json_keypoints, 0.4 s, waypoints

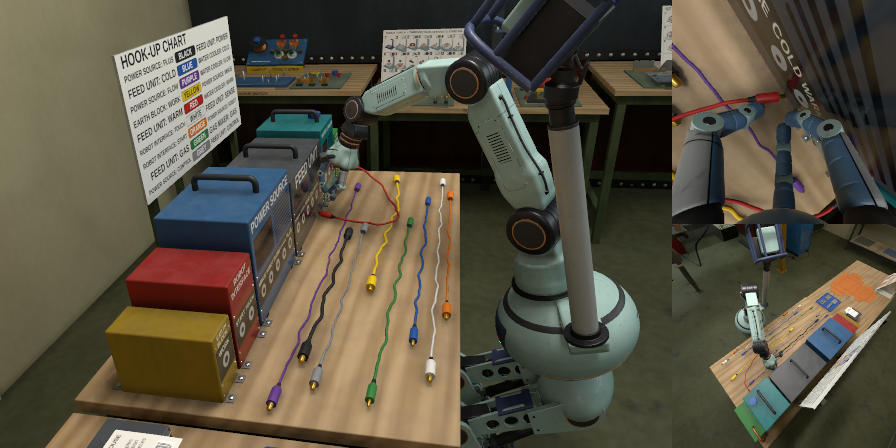R 519 -203 82, 40 4 -92, 46 -87 16, 19, tips 0 -34 147, 9 5 147, -8 4 147. Base. Camera 200 1225 719, 19 -87 -46, -98 -18 -5
{"arm": {"points": [471.8, -207.8, 191.7, 510.4, -186.2, 78.4, 528.4, -220.7, 84.8], "thumb": [0.0, -33.9, 146.7], "index": [8.6, 4.9, 146.9], "middle": [-8.2, 4.5, 146.8]}, "base": [0.0, 0.0, 0.000]}

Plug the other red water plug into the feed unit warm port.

{"arm": {"points": [478.7, -212.3, 194.4, 503.7, -187.3, 78.1, 530.9, -214.6, 84.7], "index": [8.7, 5.0, 146.9], "middle": [-8.3, 4.6, 146.8]}, "base": [-0.1, 0.0, 0.000]}
